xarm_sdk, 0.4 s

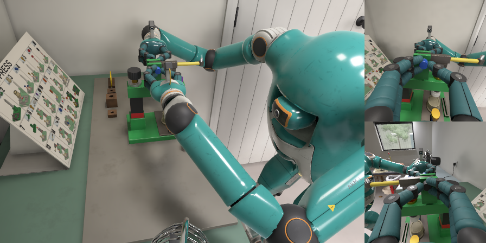R 446 -301 253, 23 97 2, 97 -23 0, 5, tips 0 -11 144, 12 10 145, -12 13 145. L 460 -222 252, -11 -99 -1, -99 11 0, 7, tips 0 12 145, 12 -12 146, -12 -11 146. Base. Camera 674 430 599, -33 -72 -61, -92 38 5
right.set_servo_cartesian([446.0, -300.5, 252.5, -3.9, -89.1, -99.5])
right.set_gripper_position(33)
right.move_thumb(0.0, -10.8, 143.5)
right.move_index(11.5, 9.7, 144.9)
right.move_middle(-11.5, 12.7, 145.0)
left.set_servo_cartesian([460.0, -221.7, 252.2, -177.8, -89.2, -98.5])
left.set_gripper_position(45)
left.move_thumb(0.0, 12.0, 144.8)
left.move_index(11.5, -12.2, 145.8)
left.move_middle(-11.5, -11.4, 145.8)
base.move(0.0, 0.0, 0.0)

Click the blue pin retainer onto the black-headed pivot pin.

right.set_servo_cartesian([446.8, -301.0, 250.4, -17.4, -89.3, -86.1])
right.set_gripper_position(0)
right.move_thumb(0.0, 8.3, 133.5)
right.move_index(11.5, -4.1, 138.8)
right.move_middle(-11.5, -8.7, 133.5)
left.set_servo_cartesian([459.9, -224.9, 251.8, -178.6, -89.2, -97.7])
left.set_gripper_position(0)
left.move_thumb(0.0, 2.5, 140.6)
left.move_index(11.5, -3.4, 142.1)
left.move_middle(-11.5, -4.5, 142.9)
